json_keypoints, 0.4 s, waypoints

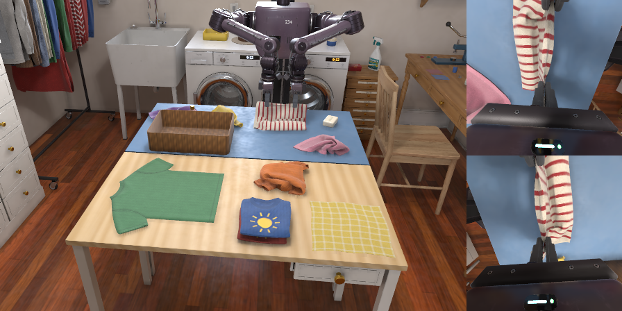R 489 -54 106, 0 0 -100, 100 1 0, 6. L 488 82 106, 0 0 -100, -100 -1 0, 2. Base. Camera 2268 -43 870, -85 -8 -51, -10 99 0
{"right": {"points": [489.7, -54.2, 225.8, 476.5, -54.1, 105.9, 502.3, -53.9, 105.8]}, "left": {"points": [487.9, 81.1, 226.4, 476.6, 81.5, 106.4, 499.1, 81.6, 106.4]}, "base": [0.0, 0.0, 0.000]}

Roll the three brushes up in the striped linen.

{"right": {"points": [508.0, -53.1, 232.0, 495.5, -53.7, 112.0, 521.1, -53.5, 112.1]}, "left": {"points": [502.8, 82.1, 232.9, 490.9, 82.7, 112.9, 514.6, 82.8, 112.9]}, "base": [0.1, 0.6, 0.000]}
